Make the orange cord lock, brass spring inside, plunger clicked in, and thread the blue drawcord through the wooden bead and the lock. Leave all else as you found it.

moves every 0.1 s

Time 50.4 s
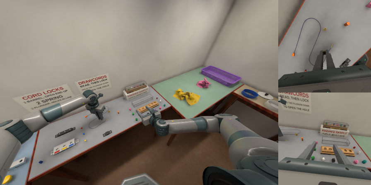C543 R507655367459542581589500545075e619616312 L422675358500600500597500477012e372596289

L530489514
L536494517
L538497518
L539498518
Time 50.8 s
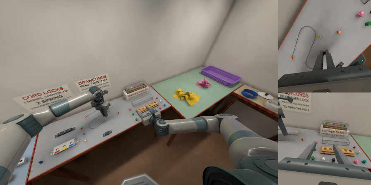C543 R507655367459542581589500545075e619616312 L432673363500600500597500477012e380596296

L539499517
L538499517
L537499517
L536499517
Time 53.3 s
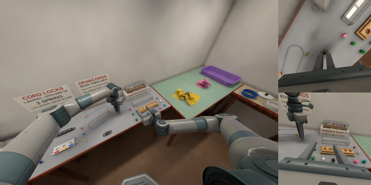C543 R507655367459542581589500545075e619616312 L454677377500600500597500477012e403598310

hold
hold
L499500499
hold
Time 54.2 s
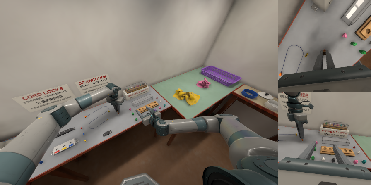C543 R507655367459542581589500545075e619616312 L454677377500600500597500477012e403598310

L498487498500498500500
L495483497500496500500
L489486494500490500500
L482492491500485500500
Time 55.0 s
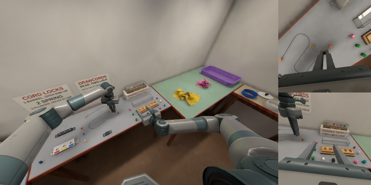C543 R507655367459542581589500545075e619616312 L445673373500600500600500504012e393597305

L474502485500476500500
L474503485500476500500
L474505486500477500500
L475508486500478500500
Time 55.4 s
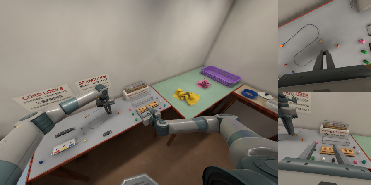C543 R507655367459542581589500545075e619616312 L437674369500600500595500530012e386599300

L480514489500483500500
L487519492500489500500
L494520496
L498518498
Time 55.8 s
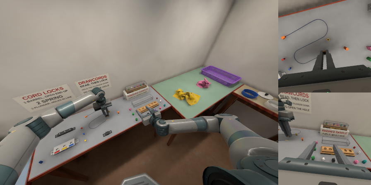C543 R507655367459542581589500545075e619616312 L432679366500600500590500544012e384602296

L499513499
L500509499
hold
hold
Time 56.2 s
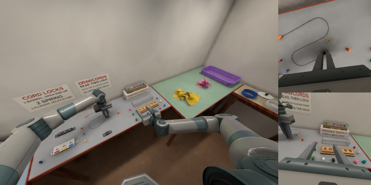C543 R507655367459542581589500545075e619616312 L431683366500600500589500545012e384604295

L500501499
L500500499
hold
hold
L500499499500500500512
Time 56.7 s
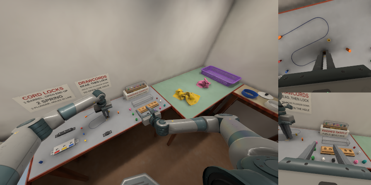C543 R507655367459542581589500545075e619616312 L431683366500600500589500545012e385604295

hold
hold
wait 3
L500498499
L500494499
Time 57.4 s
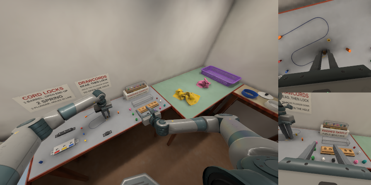C543 R507655367459542581589500545075e619616312 L431683366500600500589500545024e385604295

L500489499
L499481498500501500500
L499476498500503500500
L499479497500509500500
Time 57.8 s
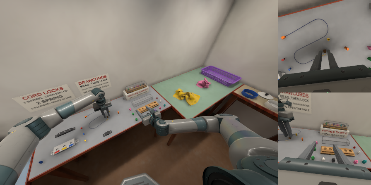C543 R507655367459542581589500545075e619616312 L431678366500600500590500543024e383602296

L499486496500515500500
L498495494500520500500
L498499494500523500489
L497500494500523500500
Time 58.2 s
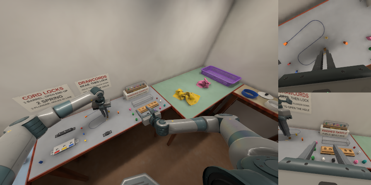C543 R507655367459542581589500545075e619616312 L431676364500600500597500523013e381600295

L498500494500523500500
L498501493500523500500
L498501493500524500500
L498501493500524500500
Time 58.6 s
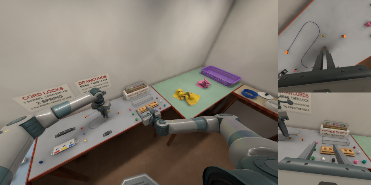C543 R507655367459542581589500545075e619616312 L430677363500600500600500497013e380599295

L498501493500523500500
L498501493500523500500
L498501492500523500500
L498501492500524500500
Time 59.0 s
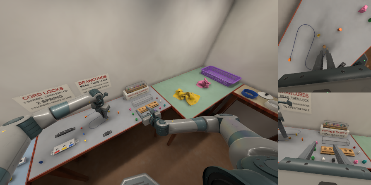C543 R507655367459542581589500545075e619616312 L430677361500600500596501472013e378598294

L498501492500524500500
L497501492500523500500
L497501492500523500500
L497500492500523499500
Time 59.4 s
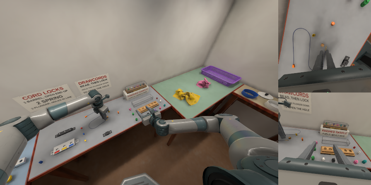C543 R507655367459542581589500545075e619616312 L429678358500600500585501448013e376597293

L498500493500523500500
L498500493500519500500
L499500494500515500500
L499500496500509500500
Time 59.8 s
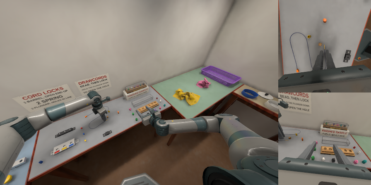C543 R507655367459542581589500545075e619616312 L428678356500600500573500431013e375596292

hold
hold
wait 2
L500503499500501500500
L500507499
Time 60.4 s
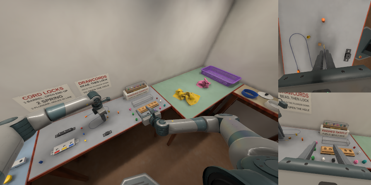C543 R507655367459542581589500545075e619616312 L428678356500600500571500429013e374596292

L500511499
L500513499500501500500
L500512499500501500500
L500511499
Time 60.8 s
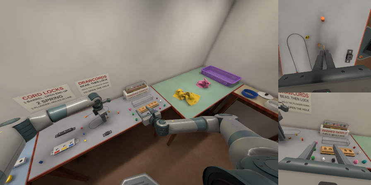C543 R507655367459542581589500545075e619616312 L428682356500600500570500428013e375597292

L500508499
L500506499
L500504499
hold
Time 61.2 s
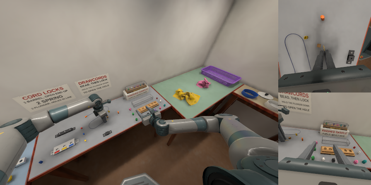C543 R507655367459542581589500545075e619616312 L428685356500600500570500428013e376599291

hold
L500501499500500500487
hold
L500501499
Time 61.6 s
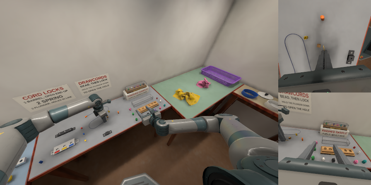C543 R507655367459542581589500545075e619616312 L428685357500600500570500428001e376599292

hold
hold
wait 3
R495500498 L498499498
R489501497 L495497496
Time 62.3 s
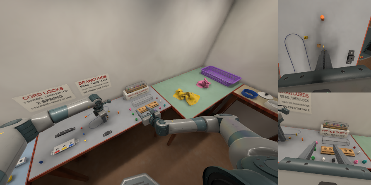C543 R506655367459542581589500545075e618616312 L428685356500600500570500428002e376599291

R478502494 L490495494500501500500
R467503491 L486494494500503500500
R455505487 L486494499500508500500
R445507485 L487496505500513500500
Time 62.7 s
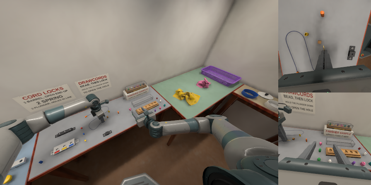C543 R496656365459542581589500545075e610622314 L424683355500600500566500425002e373597290

R438508484 L490498511500517500500
R434509484 L492499514500519500500
R433509483e430525506 L494499513500517500500
R433509482e429522503 L496498510500514500500
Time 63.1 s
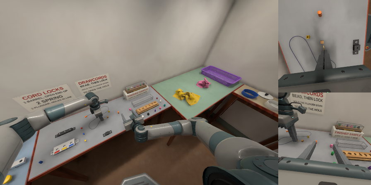C543 R475659359459542581589500545075e590631316 L421683359500600500550500414002e374596291

R433508482e430518500 L497498506501509500500
R433508482e430516496
R433508482e431513494
R433508482
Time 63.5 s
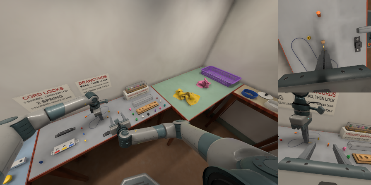C543 R454662354459542581589500545075e567637315 L421683361500600500545500411002e375595292

R435509484
R439510486
R449512492 L501499499
R460513499
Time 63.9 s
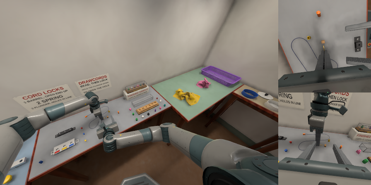C543 R435666350460542581589499545075e547639311 L421683361500600501545500411002e375595292

R473515507
R482516511
R490515513
R494512511
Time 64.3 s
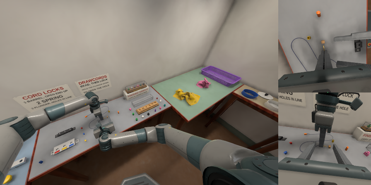C543 R428671354460542581589500545075e540639310 L421683361500600500545500411002e375595292

R497508507
hold
hold
R501499499
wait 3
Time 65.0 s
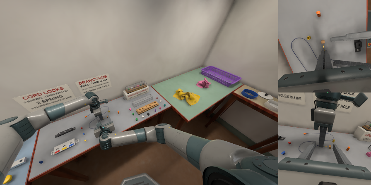C543 R428673355459542581589500545075e540639310 L421683361500600500545500411002e375595292

hold
R503499500 L502499500
L503499500
hold
hold
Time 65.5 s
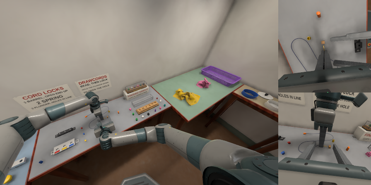C543 R428673355459542581589500545075e540639310 L422683361500600500545500411002e375595292

R501498499
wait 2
R498500502 L502499499
R495501505 L503499500500501500500
R491503509
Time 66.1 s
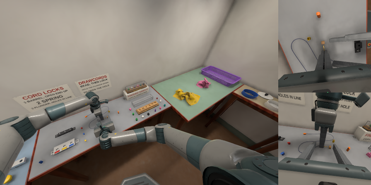C543 R427673356459542581589500545075e539639310 L422683361500600500545500411002e375595292

R488504512
R486505512
R488506512
R492507509
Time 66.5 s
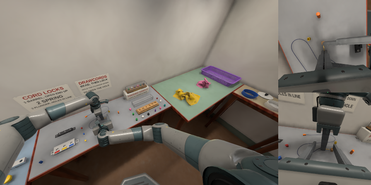C543 R423675360459542581589500545075e535637310 L422683361500600500544500410002e375595292

R495506506
R498504503
hold
R501502500
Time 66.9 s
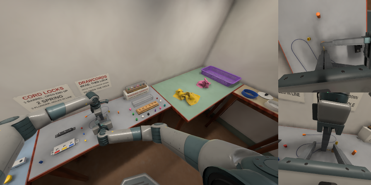C543 R421677362459542581589500545075e534637310 L422683361500600500544500410002e375595292

R501503500
R501505500
R501505499
hold
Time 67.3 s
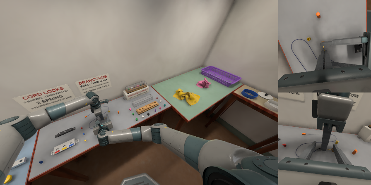C543 R421679362459542581589500545075e533637309 L422683361500600500544500410002e375595292

hold
hold
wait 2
R501500500 L503499500
L504498501
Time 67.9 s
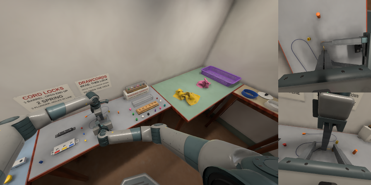C543 R421679362459542581589499545075e533638309 L422683361500600500544500410002e375595292

L505498501
L505498502
L506499502
L506499502
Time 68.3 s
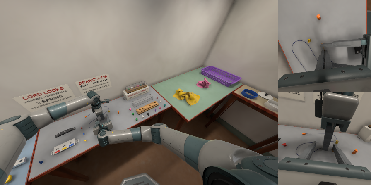C543 R421679362459542581589499545075e533638309 L424683362500600500544500410002e376595293

L506499502
L506499502
L506499502
L506499502
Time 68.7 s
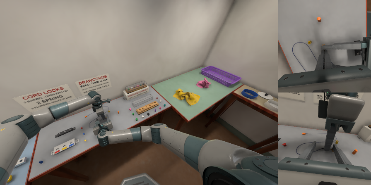C543 R421679362459542581589499545075e533638309 L425683363500600500544500410002e378596294

L506499501
L506499501
L506499501
L505499502
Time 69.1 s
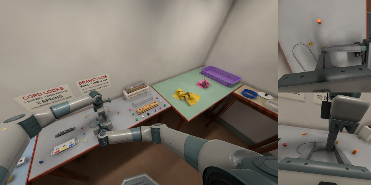C543 R421679362459542581589499545075e533638309 L427683363500600500544500410002e379596295

hold
hold
hold
hold
L501498499500500500511
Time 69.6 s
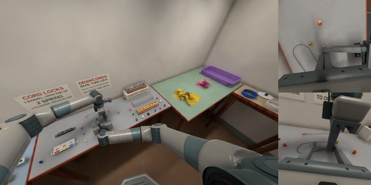C543 R421679362459542581589499545075e533638309 L427683364500600500544500410002e380596296

hold
hold
hold
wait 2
L500497499
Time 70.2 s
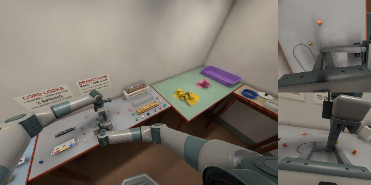C543 R421679362459542581589499545075e533638309 L427683364500600500544500410013e379596296

L499494498
L498489498
L497483497
L498476498
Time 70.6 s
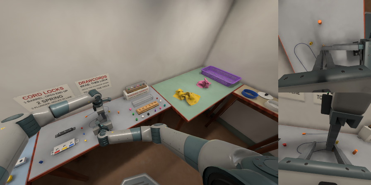C543 R421679362459542581589499545075e533638309 L426680363500600500544500410013e378595295

L499469498
L505470501
L515477506
L525486511
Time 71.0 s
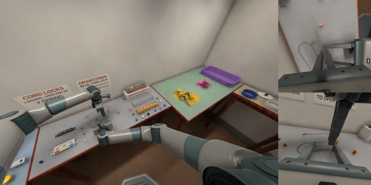C543 R421679362459542581589499545075e533638309 L428672364501600501544500410013e377591296

L532493515
L532500515
L527508512
L519516508
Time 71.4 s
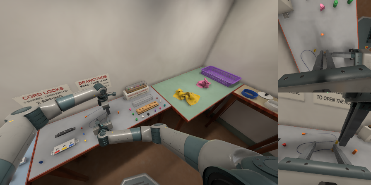C543 R421679362459542581589499545075e533638309 L437672369500600500544500410013e384591302

L510524503
L503527500
R501500499 L499527499
L497522498
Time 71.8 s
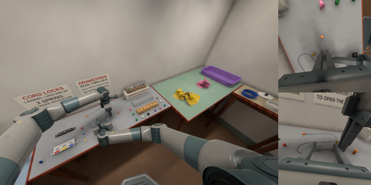C543 R421679362459542581589499545075e533638309 L438681369500600500544500410013e388595303

L496516497
L495510496
L494505496
L495502496
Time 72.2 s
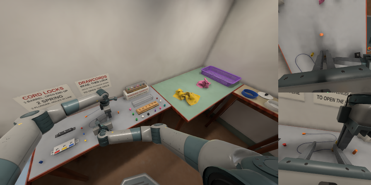C543 R421679362459542581589499545075e533638309 L437684368500600500544500410013e388597301

hold
hold
hold
L501499499500500501487
hold
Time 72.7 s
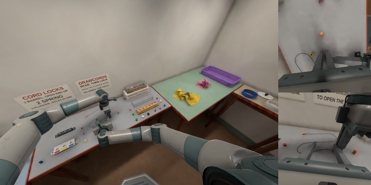C543 R421679362459542581589499545075e533638309 L436685368500600500544500410004e387597301

hold
hold
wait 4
L504499501
L506499502
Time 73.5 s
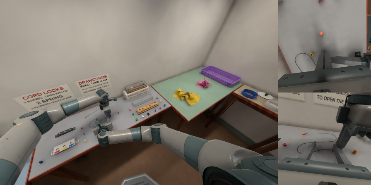C543 R421679362459542581589499545075e533638309 L436685368500600500544500410002e387597301

L509499504
L510499504
L510499504500500500500
L511499504
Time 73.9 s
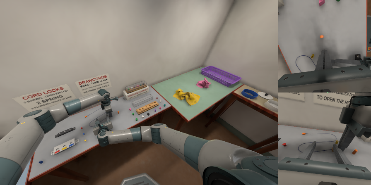C543 R421679362459542581589499545075e533638309 L439685370500600500544500410002e390597303

L511499504
L512499505
L513499506
L514499506
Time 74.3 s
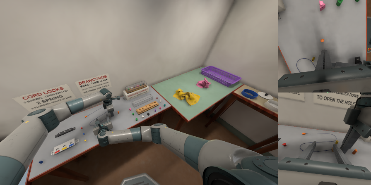C543 R421679362459542581589499545075e533638309 L442685371500600500544500410002e393598305

L514499506
L512498505
L508499503
hold
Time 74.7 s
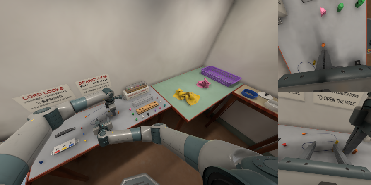C543 R421679362459542581589499545075e533638309 L446685373500600500544500410002e396598306

L502499500
hold
hold
R501496499 L501499499500500500512
R502491498
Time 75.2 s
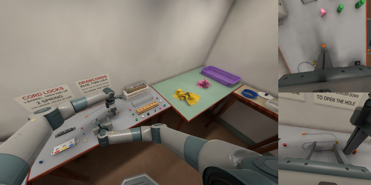C543 R421679362459542581589499545075e533638309 L446685373500600500544500410014e397598307

R504485493
R507482487 L501498499
R511482480 L501495499
R513483477 L500491499
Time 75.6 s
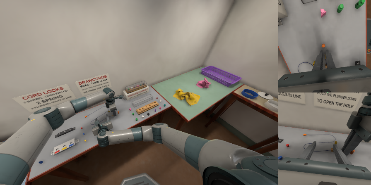C543 R423674359459542581589500545075e535638310 L446684373500600500544500410014e397598306

R511487478 L495489497
R509490483 L490489494
R506494489 L484492491
L482494489
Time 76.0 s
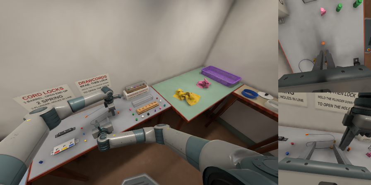C543 R426671353459542581589500545075e538639309 L444681372500600500544500410014e393596305

L482496490
L487497492
L492498494
hold
